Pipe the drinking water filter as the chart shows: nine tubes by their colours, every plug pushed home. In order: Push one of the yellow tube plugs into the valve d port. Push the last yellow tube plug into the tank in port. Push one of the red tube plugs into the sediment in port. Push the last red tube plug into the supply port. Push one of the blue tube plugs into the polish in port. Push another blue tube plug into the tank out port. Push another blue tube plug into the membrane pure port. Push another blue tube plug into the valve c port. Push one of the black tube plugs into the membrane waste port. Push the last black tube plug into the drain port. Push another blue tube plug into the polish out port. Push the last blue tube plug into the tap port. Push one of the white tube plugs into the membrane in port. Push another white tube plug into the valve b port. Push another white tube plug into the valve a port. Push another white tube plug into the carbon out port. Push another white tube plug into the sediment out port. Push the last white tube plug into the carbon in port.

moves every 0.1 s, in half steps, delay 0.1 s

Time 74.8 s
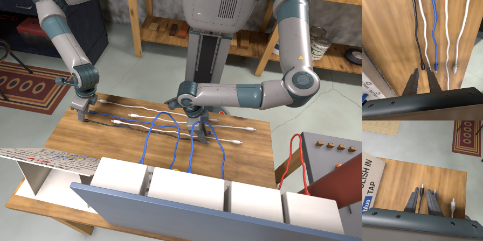C554 R403695393466594505515500599026e385596457 L536695368534594494518500598026e597612368

R501526502 L502526499
R503514501 L501514504
R503506501 L501508504
hold
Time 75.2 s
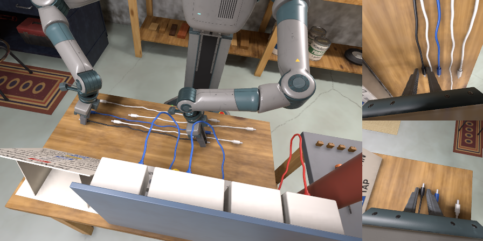C554 R403700393465594505515500599026e386599455 L536700368534594494519500598026e596616369

hold
R503498501500500500474 L503498501500500500474
L503498501
hold
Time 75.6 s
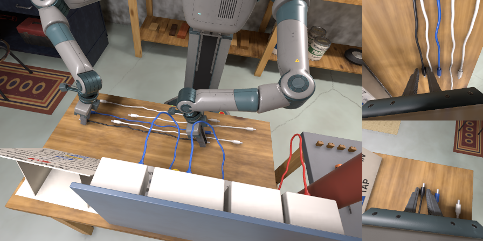C554 R403701393465594505515500599014e387600455 L536701368534594494519500598014e596616370

hold
hold
R501496502
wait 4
L503498501
hold
hold
R508466497496502495500 L501468502499504503500
R514436493492506490500 L499436503499512503500
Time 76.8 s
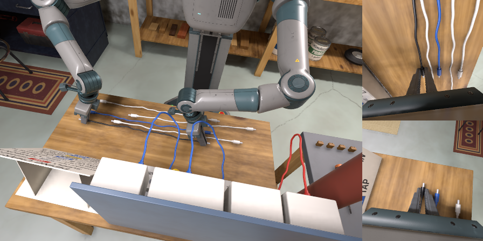C554 R403700393466594505515500599014e387600455 L536701368534594494519500598013e596616370

R529406481484514478500 L494400502498524505500
R545400472476520468500 L491382505496538506500e503398472
R563406455469524460500 L487372505496548508500e503380472
R578420443467526454500 L480368505496552508500e505384477
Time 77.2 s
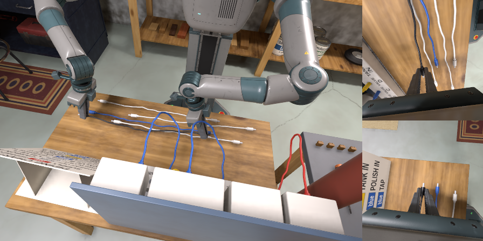C554 R408685389479598497524508597014e384594461 L535684368529595486535503594013e598606366

R586436432465526455500 L474368505496552508500
R595448425465526453500 L467370503494554508500
R598462422465526455500 L456374496494554508500
R599470419465526453500 L448378491494554508500
